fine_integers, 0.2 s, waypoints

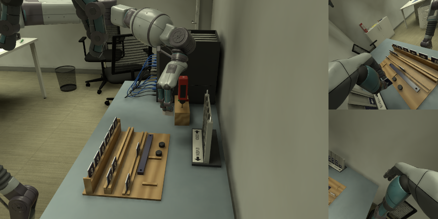R 605 -339 1339, 0 0 -100, 100 0 0, 119, tips 21 -14 152, 30 130 154, 6 130 155. L 747 168 973, 2 -1 -100, 28 96 -1, 0, tips 21 -48 153, 30 -68 155, 6 -67 155. Base. Camera 808 -720 1433, -7 88 -47, 100 8 0
60527,-33859,133948,22202,22207,-36,11900,2130,-1357,15191,2993,12958,15361,575,13026,15451,74651,16844,97319,4351,30929,-132,0,2136,-4754,15319,2988,-6818,15453,602,-6728,15461,0,0,0

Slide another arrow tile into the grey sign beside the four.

60516,-33867,133959,22204,22207,-39,11900,2125,-1353,15192,2996,12954,15362,572,13023,15453,75947,16201,98619,1771,31113,-200,0,2318,-6198,14876,2951,-5956,15063,638,-6146,15181,14,-2,-2
